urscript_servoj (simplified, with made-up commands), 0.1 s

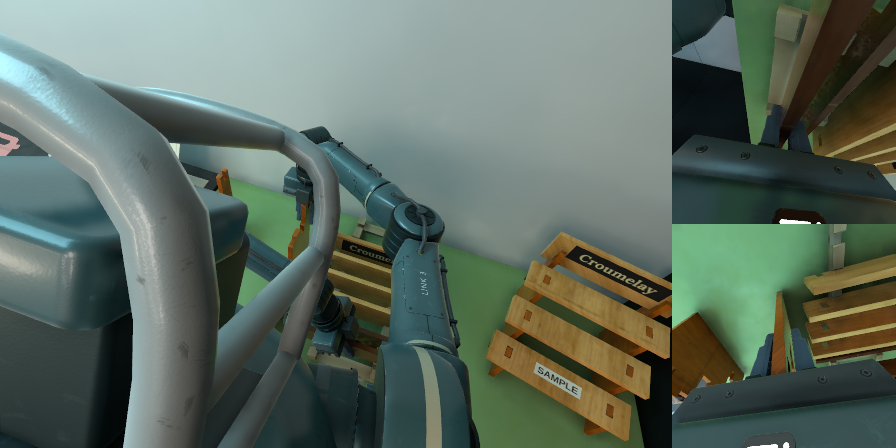R joints 80 4 -88 50 88 -89 -124, 548 -23 165, -14 2 -99, -18 -98 0, 22. L joints 76 -4 -113 95 70 -43 6, 277 -178 77, -8 -45 -89, 98 -18 0, 11. Torso joints 478. Base. Camera -22 -118 859, 63 2 -78, 15 -98 9
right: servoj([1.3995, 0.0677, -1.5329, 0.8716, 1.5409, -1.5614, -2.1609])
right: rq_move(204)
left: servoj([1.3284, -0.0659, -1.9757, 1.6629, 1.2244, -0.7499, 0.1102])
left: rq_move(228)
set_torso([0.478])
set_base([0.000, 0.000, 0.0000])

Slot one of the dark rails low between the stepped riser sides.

left: servoj([1.3963, 0.0375, -1.9452, 1.7999, 1.2484, -0.7794, 0.1173])
left: rq_move(254)
set_base([0.000, 0.000, 0.0003])
